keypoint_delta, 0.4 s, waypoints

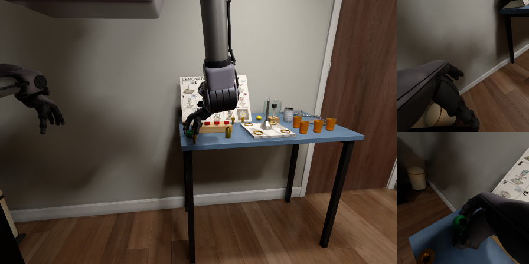R -43 338 940, -27 94 -21, -60 0 80, 56, tips 15 11 125, 24 83 125, 5 82 125, -11 40 66, -27 37 59. L -576 236 759, 0 100 0, 11 0 -99, 96, tips 15 12 123, 26 -105 124, 5 -106 125, -16 -106 122, -40 -102 103. Base. Camera 361, 0 33 94, 100 1 0

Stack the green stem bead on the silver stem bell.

R500500501496500505504499494t500503500i500496500m500496500r500501500l500500500 L500500500
